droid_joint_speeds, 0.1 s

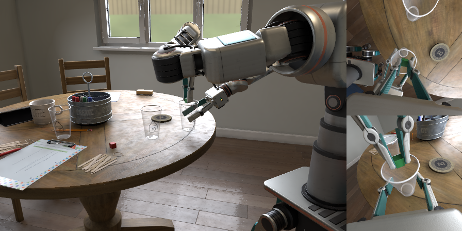R joints 79 -15 -108 71 -148 20 -135, 490 368 71, 22 84 -50, 97 -26 0, 71. L joints 69 61 -59 113 130 -130 5, 493 373 151, 0 0 -100, 100 0 0, 19. Torso joints 255. Camera -526 1022 481, 82 -47 -32, -49 -87 -1

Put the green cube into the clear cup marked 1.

[-0.02, -0.01, -0.01, -0.03, 0.01, -0.02, 0.00, 0.52, -0.35, -0.04, 0.10, -0.02, -0.37, 0.22, -0.20, 0.92, 0.006]
